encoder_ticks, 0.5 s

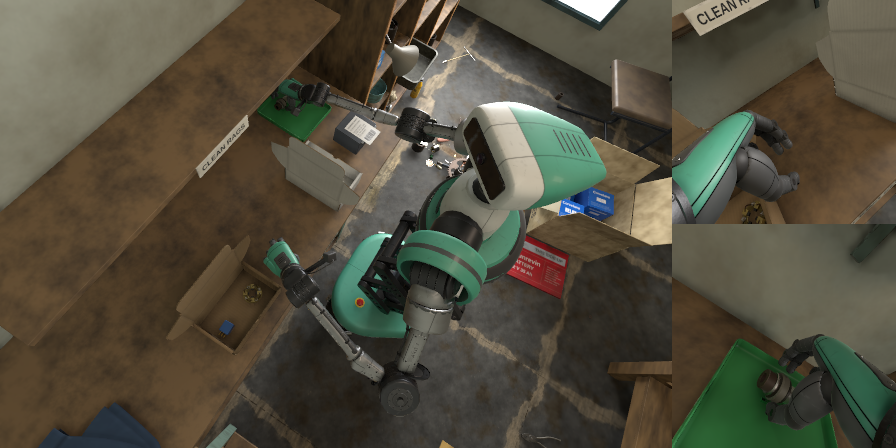R joints 56 10 -28 40 5 -34 29, 763 -216 838, 31 -2 -95, 95 -10 31, 50, tips 15 15 124, 23 82 125, 6 79 125, -10 40 65, -21 39 59. L joints -28 50 35 132 77 -62 2, 383 302 961, 7 -30 -95, -95 26 -15, 32, tips 15 -23 124, 23 -70 126, 6 -70 125, -10 -40 66, -21 -39 59. Torso joints 278. Base. Camera 214 558 1965, 9 -38 -92, -85 -52 13
2690,2160,1727,2503,2107,1656,2373,50,15,15,124,23,82,125,6,79,125,-10,40,65,-21,39,59,1733,2617,2448,3552,2919,1344,2075,32,15,-23,124,23,-70,126,6,-70,125,-10,-40,66,-21,-39,59,278,0,0,2048

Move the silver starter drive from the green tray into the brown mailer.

2695,2155,1726,2484,2103,1671,2375,48,15,16,125,23,77,125,6,77,125,-11,40,66,-21,39,60,1732,2616,2450,3553,2919,1343,2075,32,15,-23,124,23,-70,125,6,-70,125,-10,-41,66,-21,-39,59,278,0,0,2048
